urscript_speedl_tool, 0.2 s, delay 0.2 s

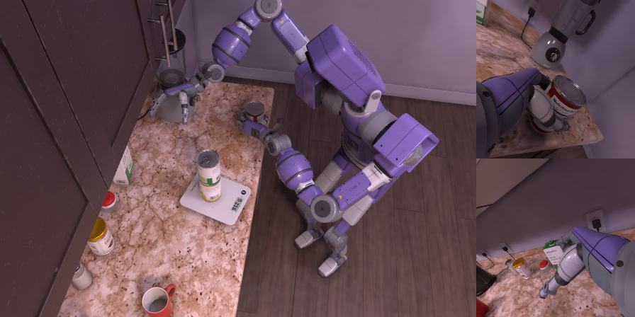R -239 1125 998, -26 49 -83, -97 -11 24, 96, tips 15 -12 123, 22 105 124, 4 106 125, -12 107 122. L 64 1319 1174, 9 39 92, 99 0 -10, 72, tips 15 -1 125, 21 -89 125, 4 -89 125, -13 -90 122. Camera 1377, 0 81 59, 100 0 0

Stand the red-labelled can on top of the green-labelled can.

speedl(in_tool([0.000, 0.000, 0.000, 0.00, 0.00, 0.00]), a=5) # right
rq_move(0) # right
set_thumb([0.000, 0.000, 0.000]) # right
set_index([0.000, 0.000, 0.000]) # right
set_middle([0.000, 0.000, 0.000]) # right
set_ring([0.000, 0.000, 0.000]) # right
speedl(in_tool([0.000, 0.000, 0.000, 0.00, 0.00, 0.00]), a=5) # left
rq_move(114) # left
set_thumb([0.010, -0.174, -0.026]) # left
set_index([0.000, 0.100, -0.010]) # left
set_middle([0.000, 0.062, -0.010]) # left
set_ring([0.000, 0.007, 0.000]) # left
